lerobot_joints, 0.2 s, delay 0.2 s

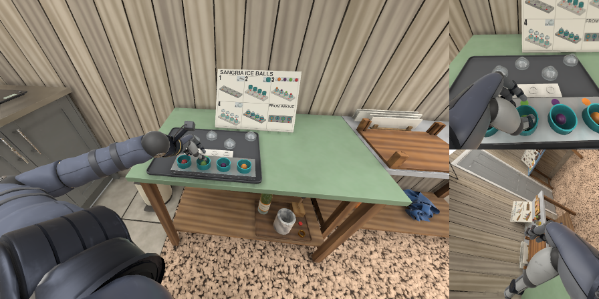R joints 54 73 12 137 60 -95 148, 420 -356 496, 89 45 7, 45 -85 -29, 96, tips 15 -12 123, 21 106 124, 4 106 125, -13 107 122, -28 104 102. L joints -32 71 27 130 41 -56 95, 472 384 78, 40 -42 -81, -72 -69 0, 16, tips 15 -25 124, 15 -69 126, 6 -44 67, -10 -41 60, -22 -41 55. Torso joints 595. Base. Head 34 41. Camera 119 47 516, 63 42 -65, 56 -83 0
{"right_j1.pos": 54.2, "right_j2.pos": 72.5, "right_j3.pos": 11.7, "right_j4.pos": 137.4, "right_j5.pos": 59.6, "right_j6.pos": -95.0, "right_j7.pos": 148.0, "right_grip.pos": 100, "right_thumb_x.pos": 15.0, "right_thumb_y.pos": -12.1, "right_thumb_z.pos": 123.0, "right_index_x.pos": 21.1, "right_index_y.pos": 105.7, "right_index_z.pos": 124.2, "right_middle_x.pos": 4.0, "right_middle_y.pos": 106.4, "right_middle_z.pos": 125.3, "right_ring_x.pos": -12.5, "right_ring_y.pos": 106.7, "right_ring_z.pos": 121.6, "right_little_x.pos": -28.1, "right_little_y.pos": 104.4, "right_little_z.pos": 102.2, "left_j1.pos": -32.4, "left_j2.pos": 71.3, "left_j3.pos": 27.5, "left_j4.pos": 130.1, "left_j5.pos": 41.5, "left_j6.pos": -56.4, "left_j7.pos": 94.6, "left_grip.pos": 17, "left_thumb_x.pos": 14.8, "left_thumb_y.pos": -25.1, "left_thumb_z.pos": 124.4, "left_index_x.pos": 14.8, "left_index_y.pos": -69.0, "left_index_z.pos": 125.5, "left_middle_x.pos": 6.4, "left_middle_y.pos": -43.7, "left_middle_z.pos": 67.5, "left_ring_x.pos": -9.8, "left_ring_y.pos": -41.0, "left_ring_z.pos": 60.1, "left_little_x.pos": -21.8, "left_little_y.pos": -40.9, "left_little_z.pos": 54.8, "t1.pos": 595.5, "forward.pos": 0.0, "left.pos": 0.0, "turn_left.pos": 0.0, "pan.pos": 34.1, "tilt.pos": 40.7}

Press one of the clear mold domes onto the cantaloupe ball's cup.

{"right_j1.pos": 54.0, "right_j2.pos": 72.5, "right_j3.pos": 12.0, "right_j4.pos": 137.3, "right_j5.pos": 59.6, "right_j6.pos": -95.0, "right_j7.pos": 147.9, "right_grip.pos": 100, "right_thumb_x.pos": 14.9, "right_thumb_y.pos": -12.0, "right_thumb_z.pos": 123.1, "right_index_x.pos": 21.1, "right_index_y.pos": 105.6, "right_index_z.pos": 124.3, "right_middle_x.pos": 3.9, "right_middle_y.pos": 106.3, "right_middle_z.pos": 125.3, "right_ring_x.pos": -12.6, "right_ring_y.pos": 106.7, "right_ring_z.pos": 121.6, "right_little_x.pos": -28.2, "right_little_y.pos": 104.3, "right_little_z.pos": 102.2, "left_j1.pos": -32.4, "left_j2.pos": 96.1, "left_j3.pos": 16.9, "left_j4.pos": 116.7, "left_j5.pos": 43.6, "left_j6.pos": -34.9, "left_j7.pos": 111.3, "left_grip.pos": 17, "left_thumb_x.pos": 14.8, "left_thumb_y.pos": -24.9, "left_thumb_z.pos": 124.4, "left_index_x.pos": 15.3, "left_index_y.pos": -68.9, "left_index_z.pos": 125.6, "left_middle_x.pos": 6.5, "left_middle_y.pos": -44.1, "left_middle_z.pos": 72.4, "left_ring_x.pos": -9.8, "left_ring_y.pos": -39.4, "left_ring_z.pos": 64.4, "left_little_x.pos": -21.8, "left_little_y.pos": -40.4, "left_little_z.pos": 58.2, "t1.pos": 595.3, "forward.pos": 0.1, "left.pos": 0.0, "turn_left.pos": 0.0, "pan.pos": 34.1, "tilt.pos": 40.7}
